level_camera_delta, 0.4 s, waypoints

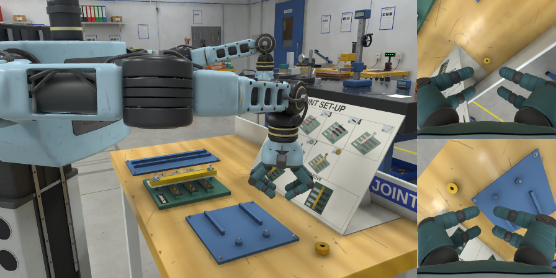R 147 321 641, -1 100 0, -97 0 22, 18, tips 19 -17 109, 19 17 109, -19 17 109, -19 -17 109. L 191 221 1141, -1 100 -1, 34 1 94, 35, tips 19 25 110, 19 -25 110, -19 -25 110, -19 26 110. Base. Camera 425, -1 28 96, 100 2 0

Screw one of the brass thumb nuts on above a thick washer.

R500518499500469499501t500500500i500501500m500501500r500499500 L524628493501500499499t500500500i500499500m500500500r500500500 B500500500
